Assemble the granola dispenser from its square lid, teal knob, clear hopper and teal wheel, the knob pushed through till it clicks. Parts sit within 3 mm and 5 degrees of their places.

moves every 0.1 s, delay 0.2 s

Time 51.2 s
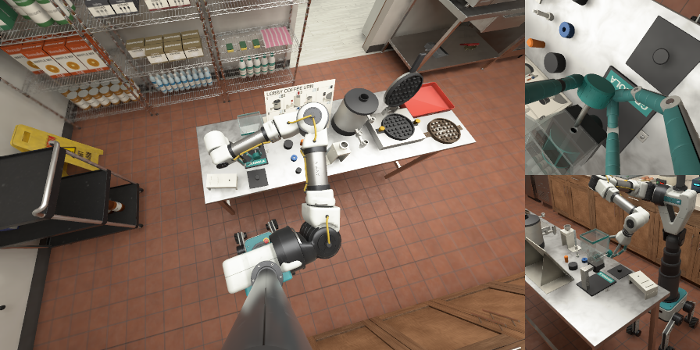C569 R487714353546586521416550480022t500455698i503502700m497502700e541623340

R497499507
R497499506
R498499506
R498499505
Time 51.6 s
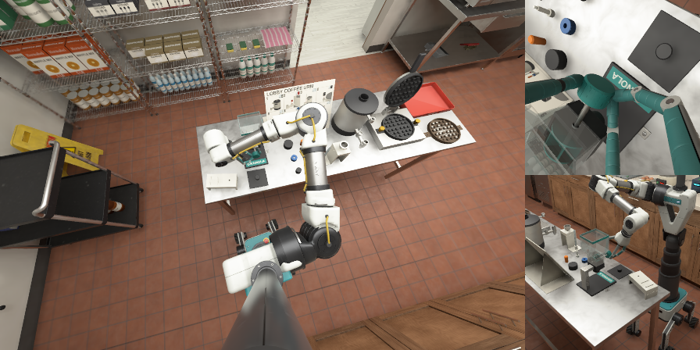C569 R486714355546586521416550480022t500455698i503502700m497502700e540623340

hold
R499499501
hold
hold
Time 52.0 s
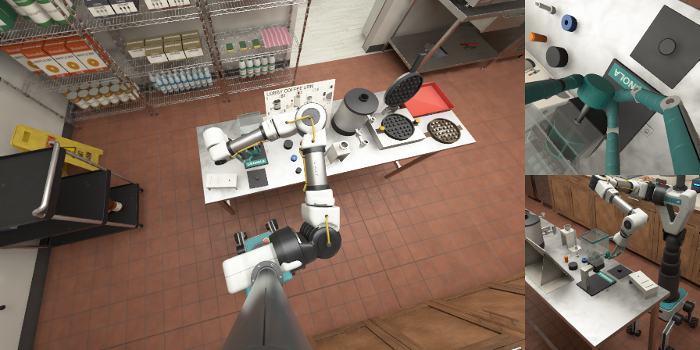C569 R486714357546586521416550480022t500455698i503502700m497502700e540624340

R499498500506496501500
R499498501512493502500
R499498501516490504500
R499498501518489504500e506491497
R498498501519489505500
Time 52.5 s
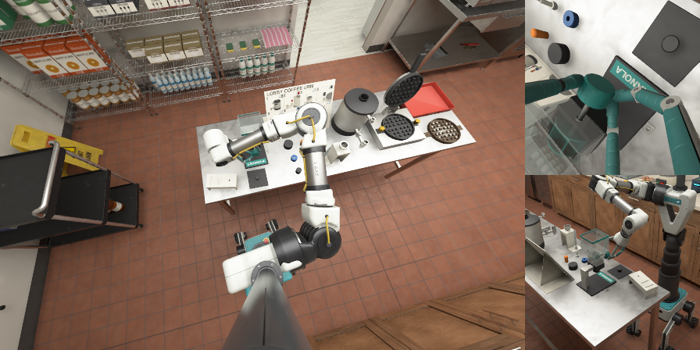C569 R486714358544585529416550480022t500455698i503502700m497502700e541623340

R498499502519489505500
R498499501519488505500
R498499503519489504500
R497498506514492503500
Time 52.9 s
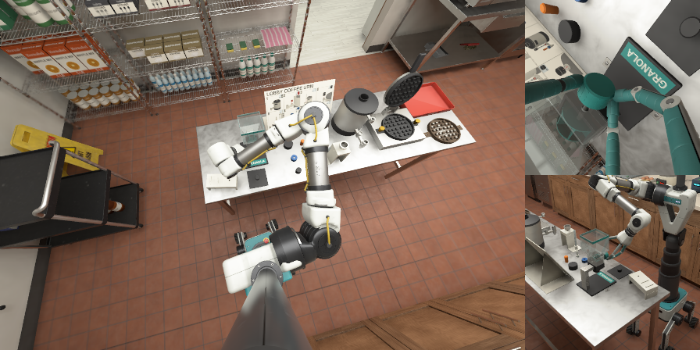C569 R485714361535579550416550480022t500455698i503502699m497502700e543621339

R496498510
R495497512
R495498512
R496498511501499500500
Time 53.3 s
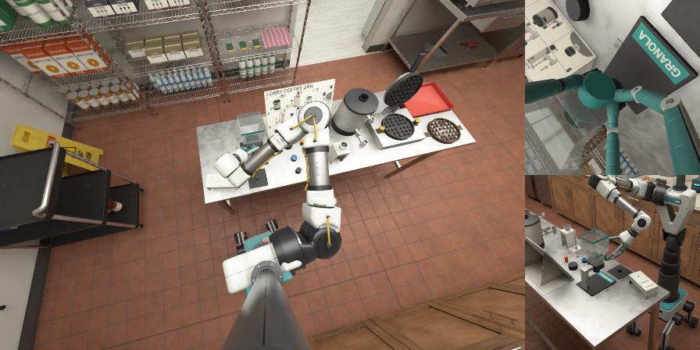C569 R484714364528572563416550480022t500455698i503502699m497502700e543621340

R496498510
R496498511m552469460
R496499513
R496499513
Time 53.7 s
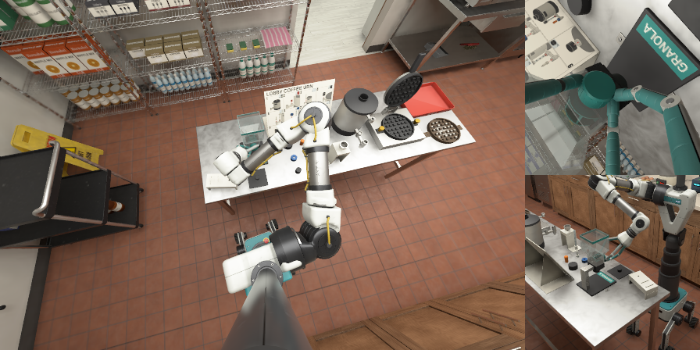C569 R483714367527572564416550480022t500455698i504502700m499502699e543622341

R496499510i444470459
R498499504
R500499498
R501500494i442470458
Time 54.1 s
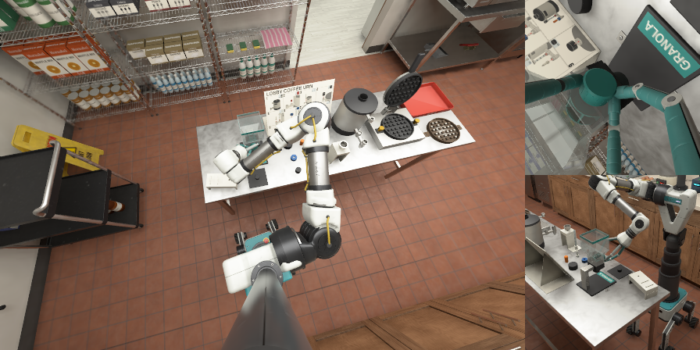C568 R482714369528572564415550481024t500454698i508501700m502502698e543622342

R502500490
R502500490
hold
R501499492
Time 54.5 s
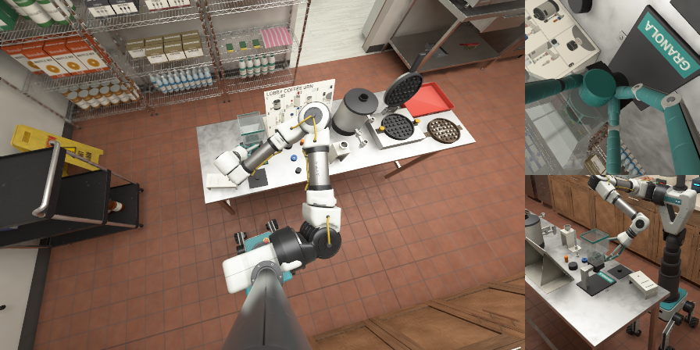C569 R483714367527572564415550480023t500455698i506501700m501502699e544622340

hold
hold
Rt500479500i501502498m494502499
Rt500471499i504504499m491503500
